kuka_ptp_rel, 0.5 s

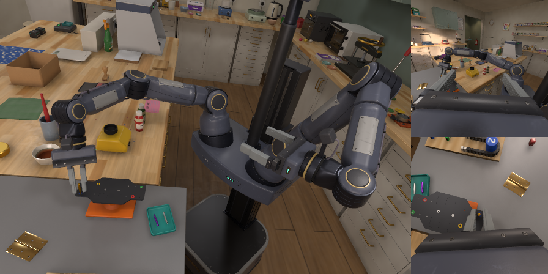R joints 20 69 67 48 -57 75 -46, 687 -121 86, 20 45 -87, 92 -39 0, 15. L joints 61 4 34 101 58 104 64, 358 215 341, 7 -100 -7, -100 -6 -3, 110. Torso joints 496. Camera 848 453 702, -62 -52 -59, -71 69 14

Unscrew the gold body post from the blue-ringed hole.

R: PTP_REL {A1 -5.24, A2 -11.49, A3 -16.88, A4 19.43, A5 -15.54, A6 -16.38, A7 70.50}
L: PTP_REL {A1 -0.03, A2 -0.01, A3 0.03, A4 -0.06, A5 0.03, A6 0.00, A7 0.09}
